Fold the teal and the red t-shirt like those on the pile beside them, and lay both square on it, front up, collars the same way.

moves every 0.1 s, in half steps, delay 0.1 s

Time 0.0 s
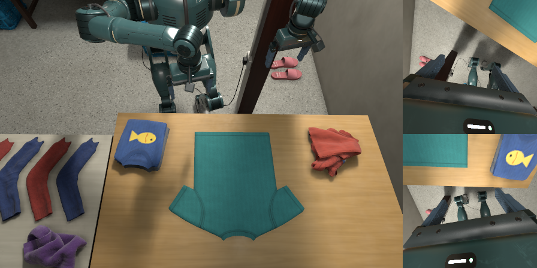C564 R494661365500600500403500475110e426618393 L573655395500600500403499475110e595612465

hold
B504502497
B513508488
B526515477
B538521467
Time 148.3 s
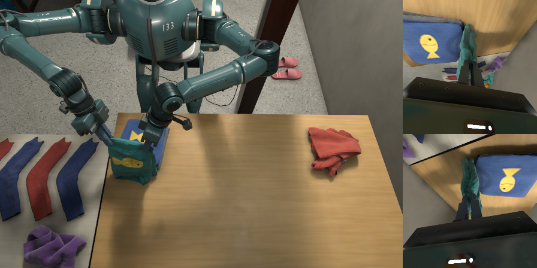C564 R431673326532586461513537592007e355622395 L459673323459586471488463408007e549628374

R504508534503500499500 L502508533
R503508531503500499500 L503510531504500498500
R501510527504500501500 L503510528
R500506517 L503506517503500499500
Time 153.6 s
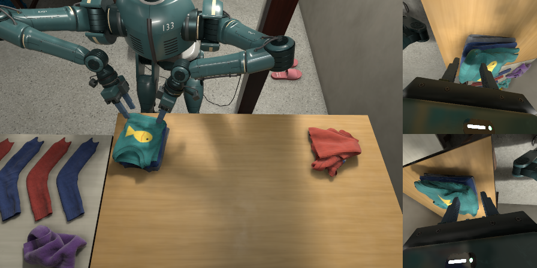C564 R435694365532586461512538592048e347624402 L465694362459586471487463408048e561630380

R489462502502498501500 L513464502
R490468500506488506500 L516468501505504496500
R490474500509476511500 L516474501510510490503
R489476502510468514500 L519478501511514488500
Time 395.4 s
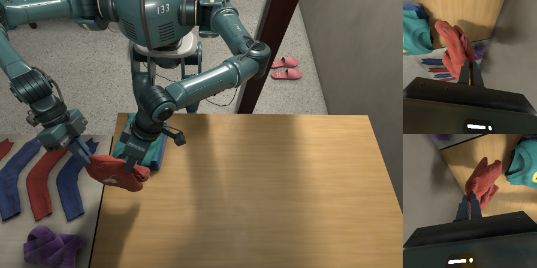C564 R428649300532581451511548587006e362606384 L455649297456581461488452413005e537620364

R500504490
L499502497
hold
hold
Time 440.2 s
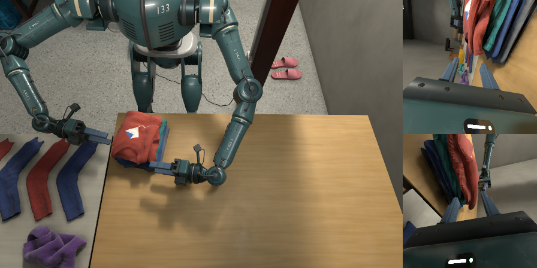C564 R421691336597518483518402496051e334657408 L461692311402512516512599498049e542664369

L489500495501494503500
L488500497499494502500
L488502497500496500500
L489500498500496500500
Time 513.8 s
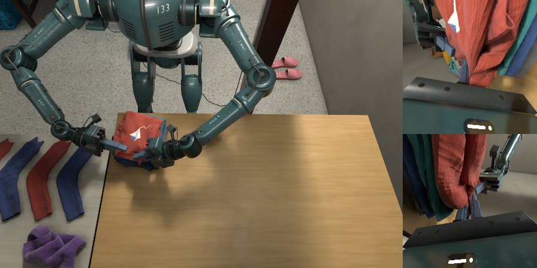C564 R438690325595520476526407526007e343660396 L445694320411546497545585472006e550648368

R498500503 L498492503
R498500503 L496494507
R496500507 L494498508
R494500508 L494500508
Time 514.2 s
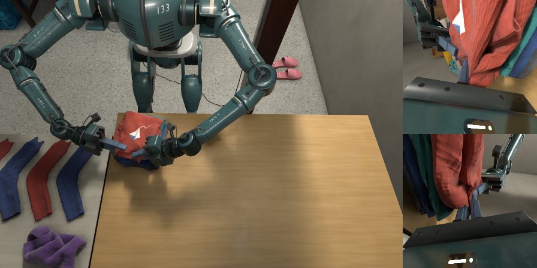C564 R438690326595520476526407526007e343660397 L445693321411546497545585472006e550646368

R494500508 L493500510
R494502508 L493500510
R494502508 L493500510
R494502508 L495500511
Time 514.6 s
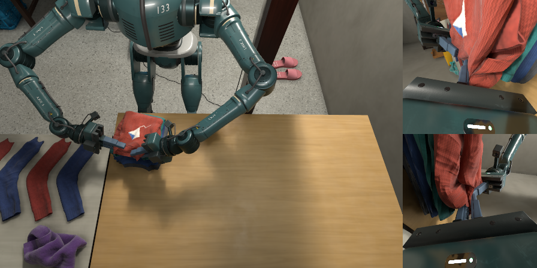C564 R437690328595520476526407526007e341660399 L443693323411546497545585472006e550646368

R494500508 L495500511
R496504507 L496502507
R496508502 L498506503
R497512501 L499508502
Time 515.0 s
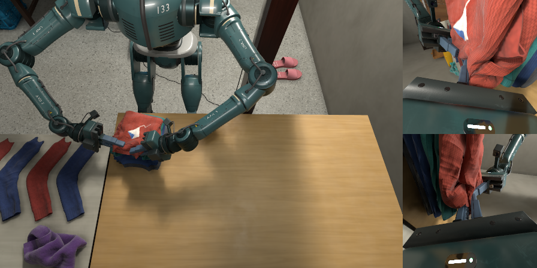C564 R436691329595520476526407526007e340660400 L443693325411546497545585472006e550646368

R500512500 L500510500
R502512501 L500510500
R500512500 L500512500
R500510500 L500510500
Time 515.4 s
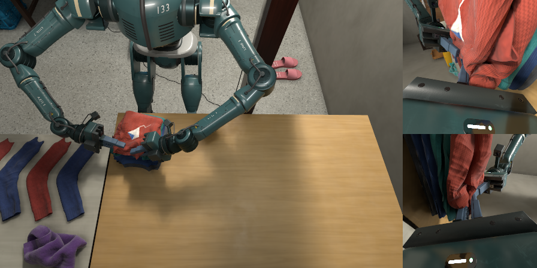C564 R436694329595520476526407526007e341661400 L443695325411546497545585472006e550647368

R501508498 L501506498
R503506495 L503504495
R504504493 L504504493
R506502492 L506504492
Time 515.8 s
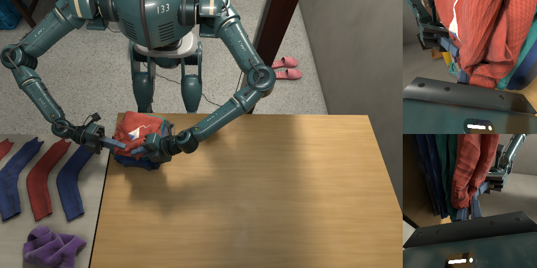C564 R436695329595520476526407526007e341662400 L443697324411546497545585472006e550648368

R507502490 L507504490
R507502490 L507502490
R507502490e507498490 L507502490
R507500493e507498490 L507502490
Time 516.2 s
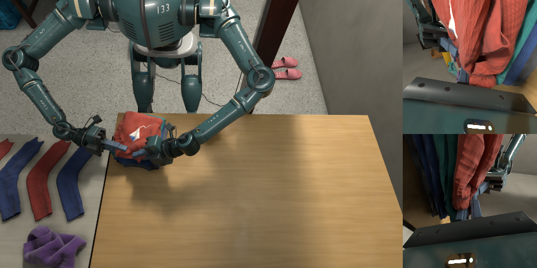C564 R437695327595520476526407526007e343663398 L444697322411546497545585472006e550649368

R506500492e506498492 L507502490
R506502492e504498493 L506500492
R506502492 L504502493
R504502493 L504502493
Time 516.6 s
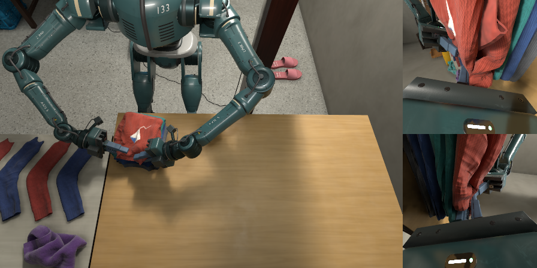C564 R438696325595520476526407526007e344662396 L446698321411546497545585472006e550650368

R504500493 L504500493
R503500495 L504500493
R503500495 L504502493
R503500495 L503502495
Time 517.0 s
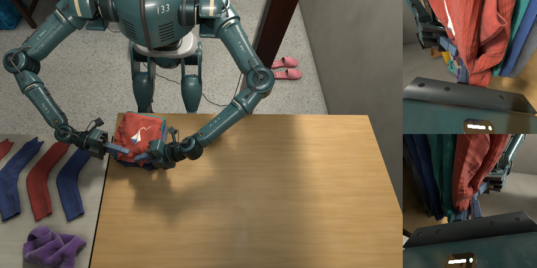C564 R439696324595520476526407526007e345663395 L446698319411546497545585472006e549650368

hold
R501500498 L501500498
hold
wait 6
R502498501500502500506 L499496502500500500504
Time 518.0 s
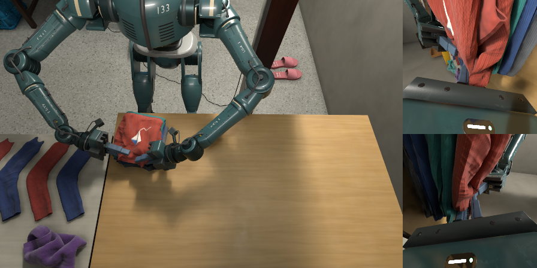C564 R440695323595520476526407526007e346663395 L447698319411546497545585472006e549650368

R502494501500502500511 L498492503500500500512
R502490501500500500500 L496492502
R502490501500500500509 L497492501500500500509
R503492502 L496490502
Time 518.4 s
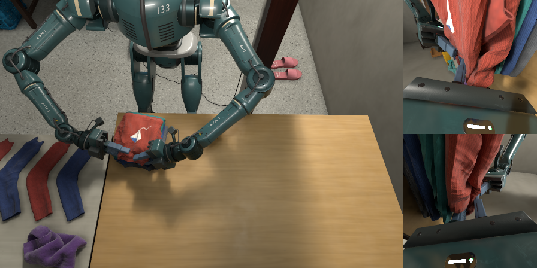C564 R440694324595520476526407526026e345662395 L446696319411545497545585472026e549649368

R502492504500500500509 L496490502500502500509
R503490502 L496492502
R502490501 L496492502500500500500
hold
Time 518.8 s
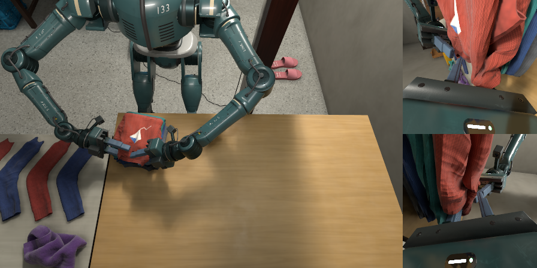C564 R441692324595520476526407526035e345661395 L445695319411546498544585472035e549649368

hold
hold
R501500496 L498498496
R501500491 L497498493
R499500487 L497498491
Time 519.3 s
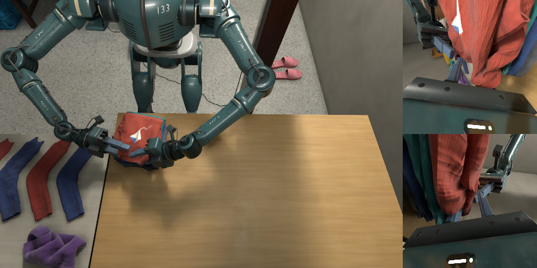C564 R441692324595520476526407526035e345661395 L445694319411546497545585472035e549648367

R497500486500498500503 L498498489500500500503
R497500486 L498498489
R497500486500500500503 L498500489
R500500486 L499500487
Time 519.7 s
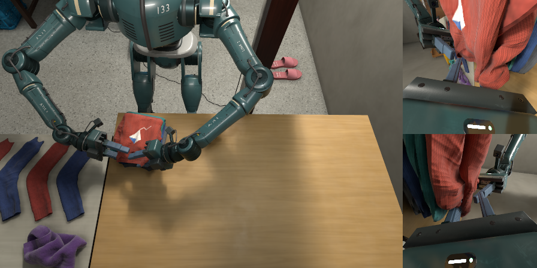C564 R440692321595520476526407526038e346661393 L445694317411546497544585472038e548648367

R498502484 L499500487
R497502483 L499500487
R495502482 L500500486500498500503
R497502483 L500500486
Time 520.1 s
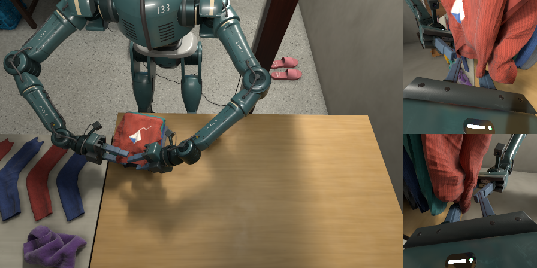C564 R440692318595520476526407526039e348661391 L445694314411546497545585472038e546649366

R497502483 L500500486
R496502485 L501500488
R496502488 L503500488
R495502487 L502500489
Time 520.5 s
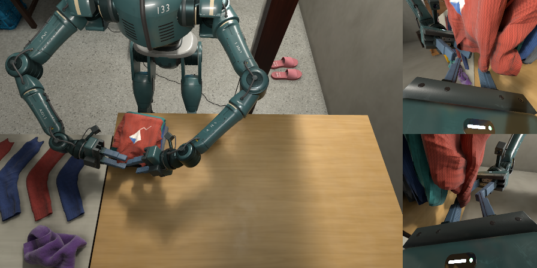C564 R439692314595520476526407526039e350661390 L445693311411546497545585473041e544649365

R495500487 L502502489
R496502488 L504502491
R497502491 L503500492
hold
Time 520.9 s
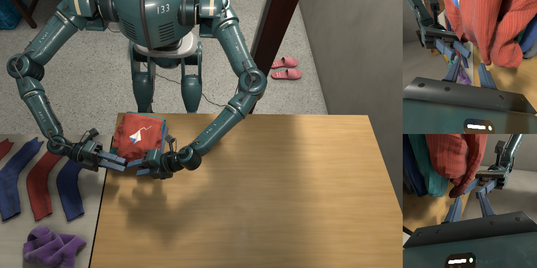C564 R438693311595520476526407526039e352662388 L445694309411546497545585473041e543650365

L501500498
hold
R501500498 L500500500
hold
hold
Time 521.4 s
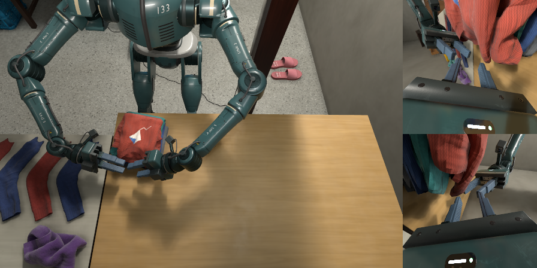C564 R438693311595520476526407526039e352662388 L445694309411546497545585473041e543650365

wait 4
R493500500500500500503 L507498497
R484500499500500500506 L511494495500500500504
R479498498 L515492496
R479498498500500500503 L515492496500500500506
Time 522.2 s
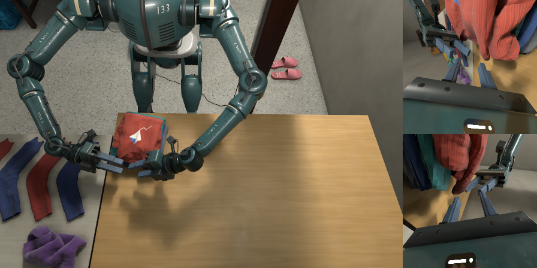C564 R436693311595520476526407526045e351662388 L447693308411546497545585472045e543650365

R478498497 L519492496
R477498499500500500504 L522492496500502500504
R474498499502500501500 L526492498502502501500
R471498500503500502505 L527492499503500502505
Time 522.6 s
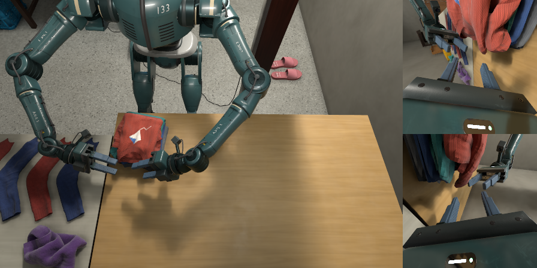C564 R431692310595520476526407526052e350661390 L451691307411545497544585472052e545649366

R470496501507502504500 L533494501505498503500
R466496504509504504506 L538494501507498504506e522498510
R464494507511504505500 L541492504507500504500e524496511
R463494509513504506506 L545492504508500506506e524496511
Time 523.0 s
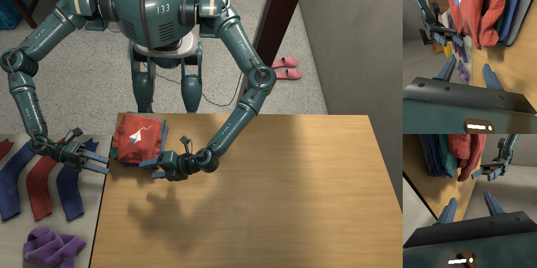C564 R424691311594524476529407520063e347658391 L459689307410543498542587476063e550649368

R464492510513504506500 L547494505508500506500e526502515
R465494513511504505505 L547494505508500506506
R468494515511502505500 L543496508508500506500
R473494515511502505505 L539494507508500506504
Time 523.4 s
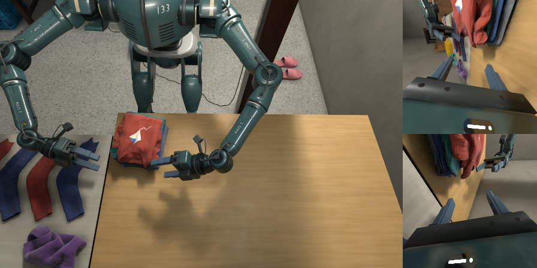C564 R416690314592530475534407511074e342654395 L469688308408539501539590481075e555649371

R476494518508502503500 L535496509
R478496521503502502504 L532500514502500501504
R481496528502500501500 L527502521
R483496532500500500504e479488527 L525500527502500501504
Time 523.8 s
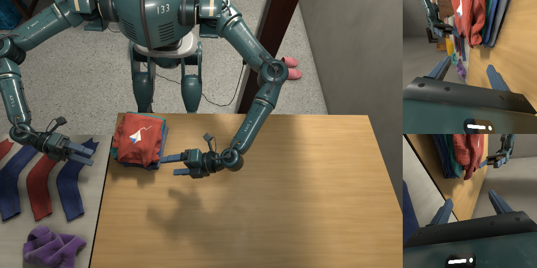C564 R410689319591534476536407506083e337650401 L477688312407537501537592484083e562649375

R485496536e479484527 L522500532
R487496537500500500503e480490530 L520500535500500500503
R489498541 L519500537
R489498541500500500503 L516500537500500500503
